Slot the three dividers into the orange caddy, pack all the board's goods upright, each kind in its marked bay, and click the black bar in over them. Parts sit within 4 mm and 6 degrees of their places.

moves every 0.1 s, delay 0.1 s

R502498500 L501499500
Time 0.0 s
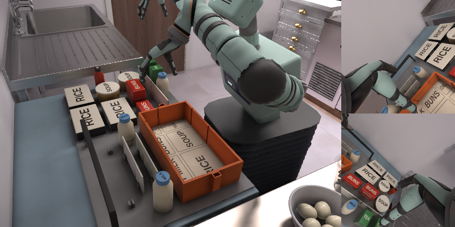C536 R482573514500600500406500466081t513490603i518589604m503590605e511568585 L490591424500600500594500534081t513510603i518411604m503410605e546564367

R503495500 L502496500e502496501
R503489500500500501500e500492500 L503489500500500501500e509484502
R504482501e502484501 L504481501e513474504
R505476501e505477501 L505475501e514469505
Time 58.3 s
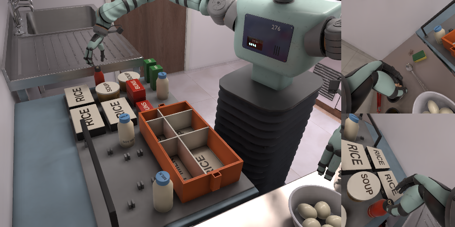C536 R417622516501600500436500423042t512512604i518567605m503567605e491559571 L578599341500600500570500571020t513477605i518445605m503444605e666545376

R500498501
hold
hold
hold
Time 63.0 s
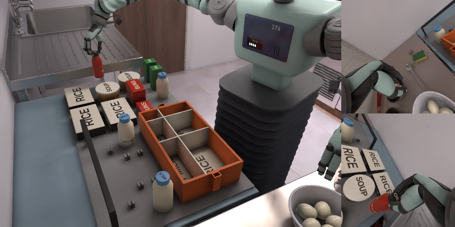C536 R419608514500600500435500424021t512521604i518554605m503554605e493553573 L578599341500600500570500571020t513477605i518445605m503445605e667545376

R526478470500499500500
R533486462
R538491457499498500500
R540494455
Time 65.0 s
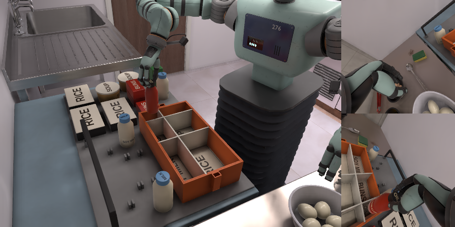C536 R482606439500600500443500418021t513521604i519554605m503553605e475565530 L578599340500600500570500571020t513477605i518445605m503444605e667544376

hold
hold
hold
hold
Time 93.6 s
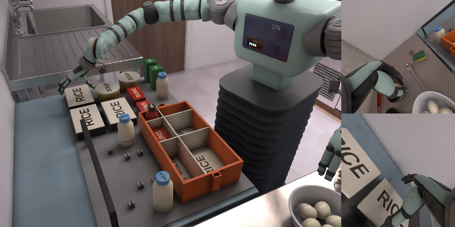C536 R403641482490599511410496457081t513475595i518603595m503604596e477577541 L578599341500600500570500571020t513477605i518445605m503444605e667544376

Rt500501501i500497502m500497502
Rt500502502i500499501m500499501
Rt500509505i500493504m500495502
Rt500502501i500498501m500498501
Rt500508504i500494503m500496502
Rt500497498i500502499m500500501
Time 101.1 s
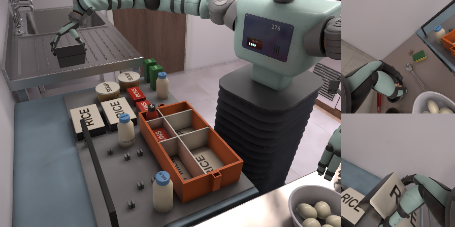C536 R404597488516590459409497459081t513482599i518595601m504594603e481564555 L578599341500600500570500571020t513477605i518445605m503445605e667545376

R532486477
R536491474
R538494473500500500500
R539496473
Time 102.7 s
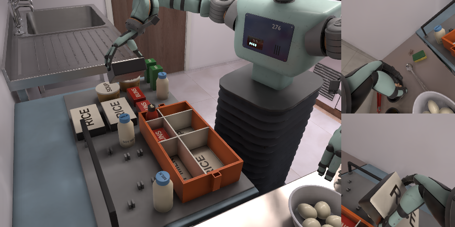C536 R467594440513592462409496459081t514483599i517595600m503594603e476559539 L578599340500600500570500571020t513477605i518445605m503444605e667544376

R538506474
R538507474t498522505
R537508474501500501500
R536509474
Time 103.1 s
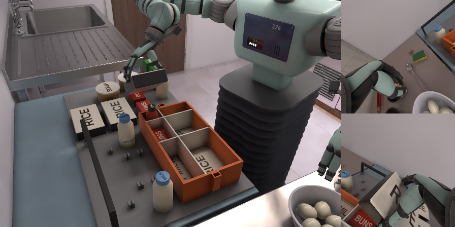C536 R483597427513592463409496459081t513483599i518595600m503594603e475562522 L578599340500600500570500571020t513477605i518445605m503444605e667544376

R537509474
R537509475
R537509475
R537508475501500500500e514501456
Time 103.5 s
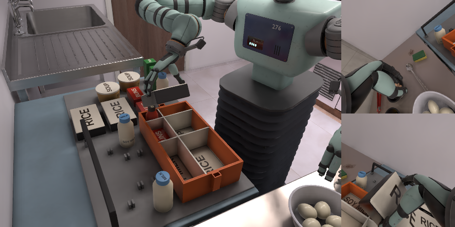C536 R499603415512592464409496459081t513483599i518595600m503594603e478564503 L578600340500600500570500571020t513477605i518445605m503444605e667544376

R537509475e518500455
R536508475500500501500
R535507476500500501500
R533507479
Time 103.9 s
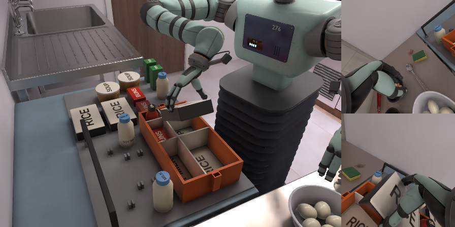C536 R516608403511593465409496459081t513483600i518595600m504594603e487565484 L578600340500600500570500571020t513477605i518445605m503445605e667545376

R529506482
R523504485
R517502489
R511501493500500500500
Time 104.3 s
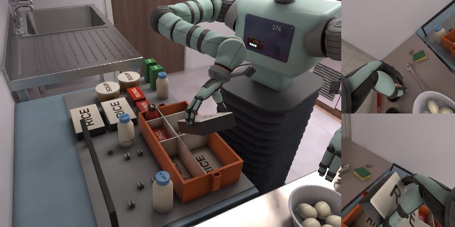C536 R527611394511593465409496459081t513483600i518595600m504594603e495567474 L579600340500600500570500571020t513477605i518445605m503444605e667545376

R507500497t498521505i500476506m500486502
hold
hold
R500497502
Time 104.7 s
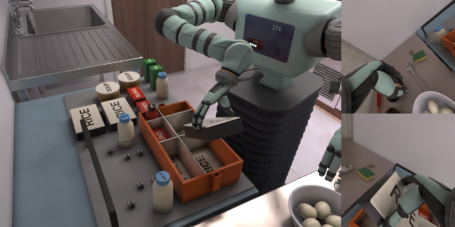C536 R530612392511593465409496459081t512482599i518595600m504594603e496567472 L578600340500600500570500571020t513477605i518445605m503444605e667545376

hold
hold
hold
R500498503
R499498503t500521505m499486501
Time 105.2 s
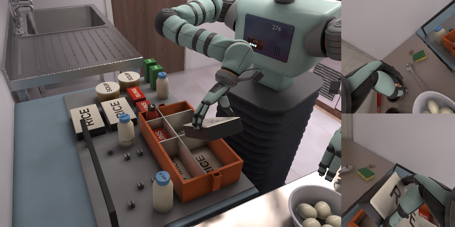C536 R530612392511593465409496459081t512482599i518595601m504594603e496567472 L578600340500600500570500571020t513477605i518445605m503444605e667545376

hold
hold
R500497502
hold
R500497502501500501500
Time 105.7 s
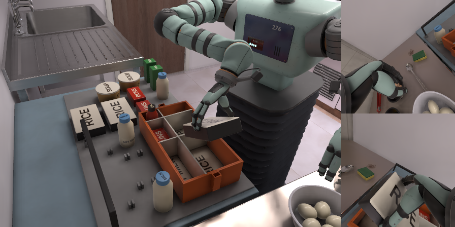C536 R530612392511593465409496459081t513482599i518595601m503594603e496567473 L578600340500600500570500571020t513477605i518445605m503444605e667545376

R500498502
R500500502
R499501502501499502500
R499505502
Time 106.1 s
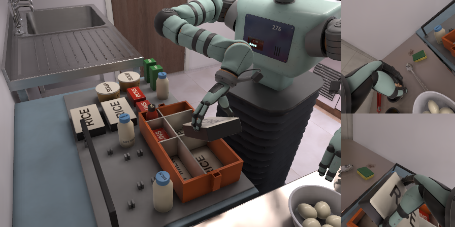C536 R529613392510594466409495459081t513482599i518595601m503594603e496567472 L578600340500600500570500571020t513477605i518445605m503444605e667545376

R500511501
R501516501
R500518502
R500519502
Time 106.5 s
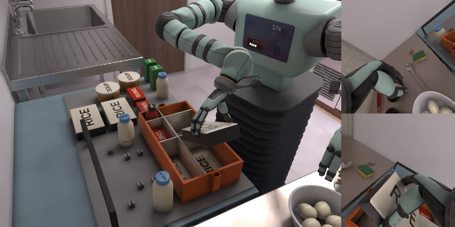C536 R529620392509594467409494458081t513482599i518595601m503594603e497572472 L578600340500600500570500571020t513477605i518445605m503444605e667545376

R500519502
R500520503
R501519502
R501516502
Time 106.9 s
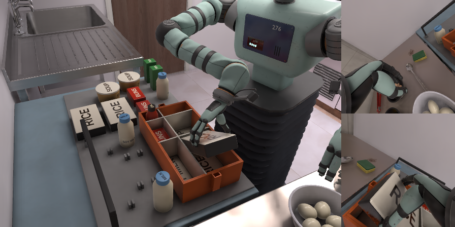C536 R529630392509594467409494458081t513482599i518595601m503594603e498579472 L578600340500600500570500571020t513477605i518445605m503444605e667545376

R500513502
R500508502
R500504502
R500501502
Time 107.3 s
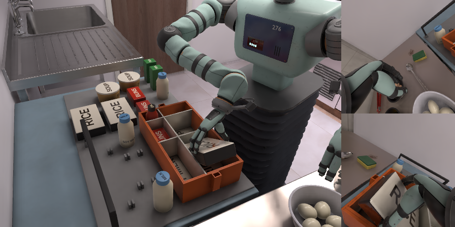C536 R529636392509594467409494458081t513482599i518595601m503594603e498582473 L578600340500600500570500571020t513477605i518445605m503444605e667545376

hold
hold
hold
R501498501t499510503i500488504m500493501
Rt499500500i500500501m500500501
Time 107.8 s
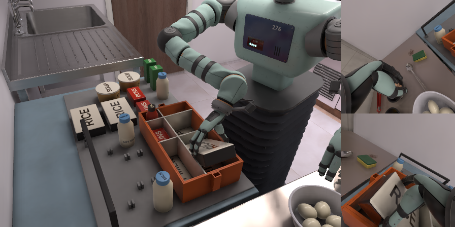C536 R529636392509594467409494458081t513482599i518595601m503594603e499582472 L578600340500600500570500571020t513477605i518445605m503444605e667545376

Rt500499499i500501499m500501499
Rt499498499i500500499m500501499
Rt498498499i500501499m500501498
Rt499496497i500505496m500507495
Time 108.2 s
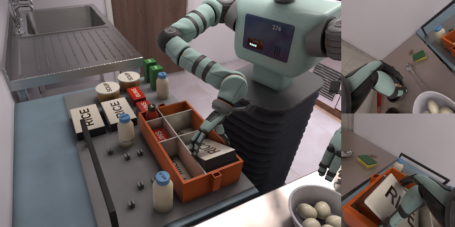C536 R529636392509594467409494458081t512481598i518596600m504595602e499582472 L579599340500600500570500571020t513477605i518445605m503444605e667545376

Rt499496497i500505497m500507495
Rt500497498
Rt501498499i500502499
hold
